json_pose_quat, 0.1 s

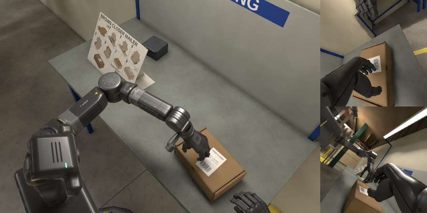R 487 -281 189, -2 79 -61, -2 61 79, 24, tips 15 27 124, 21 66 125, 4 66 125, -12 67 121, -28 69 109. L 504 -26 131, 0 14 -99, -52 85 12, 50, tips 15 -14 125, 22 -78 126, 4 -79 125, -12 -80 122, -27 -81 110. Base. Camera 120 -357 1107, 33 50 -80, 83 -55 0
{"right": {"position": [0.487, -0.281, 0.189], "rotation": [0.006, 0.012, -0.898, -0.439], "gripper": 0.024, "thumb": [0.015, 0.027, 0.124], "index": [0.021, 0.066, 0.125], "middle": [0.004, 0.066, 0.125], "ring": [-0.012, 0.067, 0.121], "little": [-0.028, 0.069, 0.109]}, "left": {"position": [0.504, -0.026, 0.131], "rotation": [0.022, -0.269, 0.961, 0.069], "gripper": 0.050, "thumb": [0.015, -0.014, 0.125], "index": [0.022, -0.078, 0.126], "middle": [0.004, -0.079, 0.125], "ring": [-0.012, -0.080, 0.122], "little": [-0.027, -0.081, 0.110]}, "base": [0.000, 0.000, 0.000]}

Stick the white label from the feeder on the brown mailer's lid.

{"right": {"position": [0.486, -0.282, 0.189], "rotation": [0.005, 0.012, -0.898, -0.439], "thumb": [0.016, 0.027, 0.124], "index": [0.021, 0.067, 0.125], "middle": [0.004, 0.067, 0.125], "ring": [-0.012, 0.067, 0.122], "little": [-0.028, 0.068, 0.109]}, "left": {"position": [0.505, 0.020, 0.151], "rotation": [0.014, -0.315, 0.947, 0.052], "index": [0.021, -0.079, 0.126], "ring": [-0.012, -0.081, 0.122]}}
